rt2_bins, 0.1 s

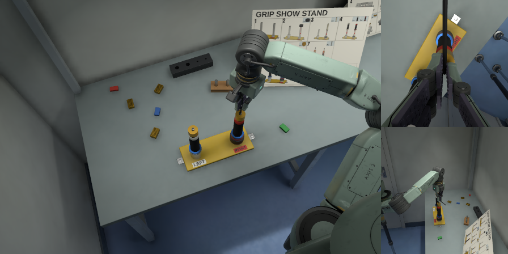R 654 8 1054, 0 1 -100, -85 -53 -1, 4. Base. Camera 190 281 1893, 47 -10 -88, -32 -94 -6

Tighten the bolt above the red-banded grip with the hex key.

0 127 128 128 128 128 116 255 128 128 128
